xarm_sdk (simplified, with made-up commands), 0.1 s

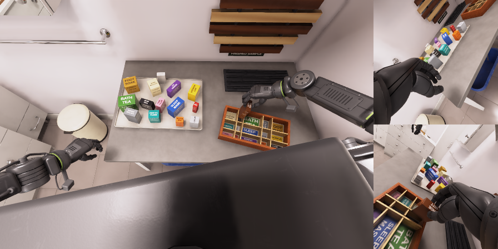R 402 -339 139, 1 16 -99, 49 86 15, 16, tips 13 24 104, 20 53 105, 5 52 105, -8 36 47, -18 36 43. L 323 283 141, 8 -6 -99, -78 61 -10, 12, tips 13 -26 105, 20 -52 105, 6 -51 105, -9 -34 56, -18 -33 50. Base. Head -12 66. Camera 110 -12 728, 40 -8 -91, -20 -98 0
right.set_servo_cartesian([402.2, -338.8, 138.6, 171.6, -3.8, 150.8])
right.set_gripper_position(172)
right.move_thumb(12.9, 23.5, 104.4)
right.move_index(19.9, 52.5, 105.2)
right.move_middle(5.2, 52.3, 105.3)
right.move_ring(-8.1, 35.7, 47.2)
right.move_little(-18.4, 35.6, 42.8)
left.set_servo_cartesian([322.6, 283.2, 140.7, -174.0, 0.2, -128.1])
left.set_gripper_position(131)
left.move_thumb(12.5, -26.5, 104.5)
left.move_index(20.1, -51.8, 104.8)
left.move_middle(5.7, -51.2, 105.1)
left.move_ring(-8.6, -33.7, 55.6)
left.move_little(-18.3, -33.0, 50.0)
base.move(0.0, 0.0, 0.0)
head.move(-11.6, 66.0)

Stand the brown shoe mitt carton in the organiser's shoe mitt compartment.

right.set_servo_cartesian([396.6, -343.1, 127.1, 171.7, -3.9, 152.5])
right.set_gripper_position(16)
right.move_thumb(13.7, 35.3, 100.6)
right.move_index(19.0, 46.3, 103.4)
right.move_middle(4.8, 46.9, 102.9)
right.move_ring(-8.2, 35.8, 47.0)
right.move_little(-18.2, 35.6, 42.8)
left.set_servo_cartesian([322.7, 283.3, 140.6, -174.0, 0.2, -128.1])
left.set_gripper_position(128)
left.move_thumb(12.6, -26.3, 104.1)
left.move_middle(5.7, -50.8, 104.4)
left.move_ring(-8.6, -33.7, 55.7)
left.move_little(-18.1, -33.1, 50.1)
base.move(0.0, -0.2, 0.0)
head.move(-11.6, 65.9)
